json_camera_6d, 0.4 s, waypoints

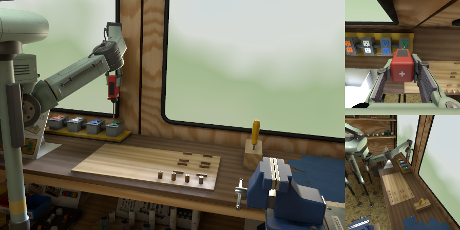R -286 -161 1602, -5 97 24, 97 11 -21, 41. Base. Camera 529, 4 -97 -24
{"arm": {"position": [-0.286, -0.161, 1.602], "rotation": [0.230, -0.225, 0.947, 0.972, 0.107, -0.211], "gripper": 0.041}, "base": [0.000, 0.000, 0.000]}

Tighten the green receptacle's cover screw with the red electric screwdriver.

{"arm": {"position": [-0.278, -0.153, 1.602], "rotation": [0.230, -0.226, 0.947, 0.972, 0.102, -0.211], "gripper": 0.030}, "base": [0.000, 0.000, 0.000]}
